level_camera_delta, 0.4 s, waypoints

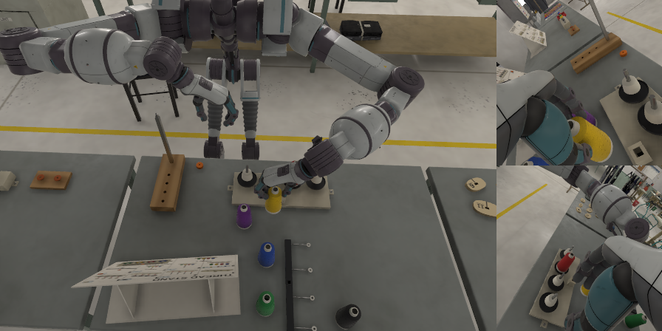R -101 726 705, 0 100 1, 99 0 -14, 54, tips 21 21 154, 34 95 155, 9 95 154. L 94 919 545, 0 100 -2, 100 0 -3, 39, tips 21 -28 153, 34 -87 154, 9 -89 154. Base. Camera 1850, 0 81 58, 100 0 0

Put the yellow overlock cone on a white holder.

R500500499500500500501t500500500m500500500 L497441577501527499486t501489498i500505499m500506498 B501500500
